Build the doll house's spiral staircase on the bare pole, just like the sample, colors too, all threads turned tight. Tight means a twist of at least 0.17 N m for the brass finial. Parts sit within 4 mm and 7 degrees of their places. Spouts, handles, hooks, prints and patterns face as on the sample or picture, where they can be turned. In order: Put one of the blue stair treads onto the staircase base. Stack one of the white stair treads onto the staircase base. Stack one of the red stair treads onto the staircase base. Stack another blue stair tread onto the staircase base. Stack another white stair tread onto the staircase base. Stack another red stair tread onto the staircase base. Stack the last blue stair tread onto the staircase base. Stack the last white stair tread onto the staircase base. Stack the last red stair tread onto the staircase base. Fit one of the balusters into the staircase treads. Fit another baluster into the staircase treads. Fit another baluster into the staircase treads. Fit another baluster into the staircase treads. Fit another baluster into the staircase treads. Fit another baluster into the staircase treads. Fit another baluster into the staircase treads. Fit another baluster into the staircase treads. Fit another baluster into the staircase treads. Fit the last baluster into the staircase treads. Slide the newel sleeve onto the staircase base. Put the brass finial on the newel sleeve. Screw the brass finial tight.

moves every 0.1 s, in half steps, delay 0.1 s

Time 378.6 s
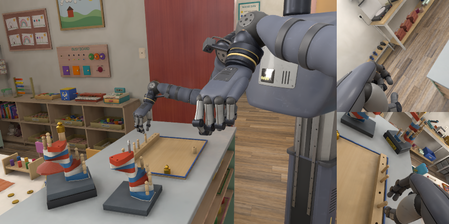C515 R466609570500600500433500425020t515530624i523564626m506564625r490540566l479539559e549569555 L521547374500600500575500566009t518470606i518436607m507456574r490460566l478461559e584517325

R501532497
R502528499t500504500i500495500m500496500
R502524499i500494500m500495500
R500518500t500504500i500494499
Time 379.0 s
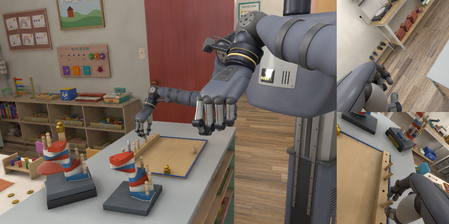C515 R467615569500600500433500425016t515531624i523562626m506562625r490540566l479539559e549571553 L521547374500600500575500566009t518470606i518436607m507456574r490460566l478461559e583517325

Rt500504500i500494499m500495500
R500502500i500495500m500495500
Rt500504500m500495500
Rt500499500i500501500m500495500
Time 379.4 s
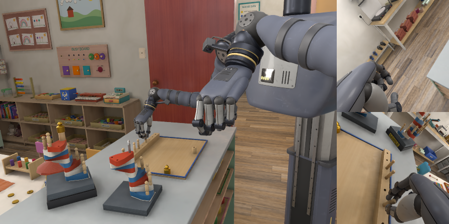C515 R466617569500600500433500425006t515535624i524556626m506556625r490540566l479539559e549571553 L521547374500600500575500566009t518470606i518436607m507456574r490460566l478461559e583517325

R500498500m500497500
R500490500t500505499i499496499m500499499r500500499
R500476500t501512497i499493499m500498498r500500497l500500498
R501452497t500508498i499495499m500499499
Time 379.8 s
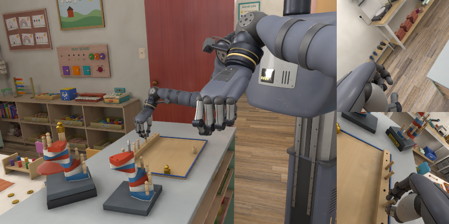C515 R466616569500600500433500425005t515535624i523555626m506555626r490540566l479539559e549571553 L521547374500600500575500566009t518470606i518436607m507456574r490460566l478461559e584517325

R500430494t501507497m500497498r500500497l501500497
R496416476500504500500t501508498i499495498m500496498r500500497
R493410457498510501500t501509497l501501498
R492414440498514501500r500500497l500500498
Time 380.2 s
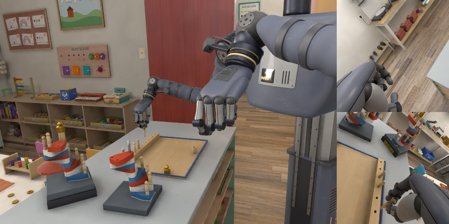C515 R466600566500600500432500427003t515536624i524554626m506555625r491540562l479539556e549569555 L521547374500600500575500566009t518470606i518436607m507456574r490460566l478461559e583517325

R491422428498516501500t502511497i499494498m500496498l500500498
R489426422498516501500t502512496m500495497r499500497l500500498
R488428420498516501500t502510497m500495498l500501498
R488428420498516501500t501508497m499496498r500501498l500501498
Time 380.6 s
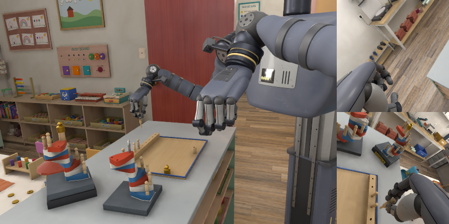C515 R463581548499600500423499436003t515537624i524554626m507555625r490540559l479540553e548570554 L521547374500600500575500566009t518470606i518436607m507456574r490460566l478461559e583517325

R488428420498518501500t501508498i498495498
R488428420498518501500r500501499l500501499
R491430421498518501500r499501499l500501499
R488428420498518501500
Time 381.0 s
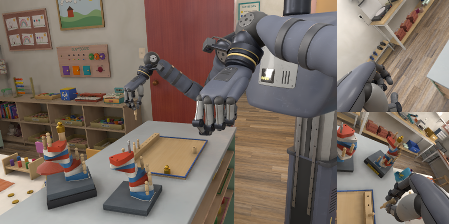C515 R461568533498600499416498446003t515536624i524554626m506554625r490541557l478541552e543569554 L521547374500600500575500566009t518470606i518436607m507456574r490460566l478461559e583517325

R488428420498518501500t502510496i499494497r500501499
R489434418496518502500t502511496i499493497m500496498r500502499e437468501
R487442412497518503500t502512496i498492497m500495498
R486462406499520503500
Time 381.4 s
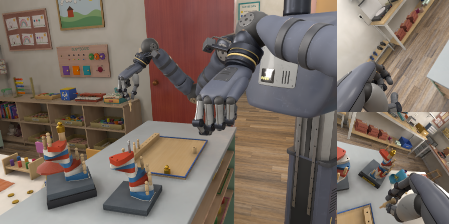C515 R459553516497600499410497457002t515537624i524554625m506554625r490542556l478541551e532563555 L521547374500600500575500566009t518470606i518436607m507456574r490460566l478461559e583517325

R486486400498522501500
R486516401496522502500t502512496m500495498
R486540406497520503500
R488558410499518503500
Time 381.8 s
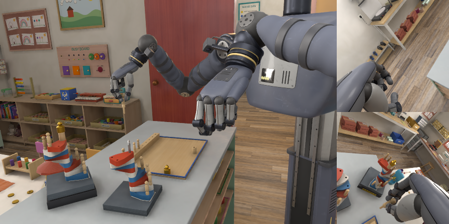C515 R455553495495600499404495472002t515537624i524554625m506554625r490543556l478542551e519554555 L521547374500600500575500566009t518470606i518436607m507456574r490460566l478461559e583517325

R487566414499518503500e465518458
R486570417499518503500e469538442
R489570418498518501500
R490570426498516501500
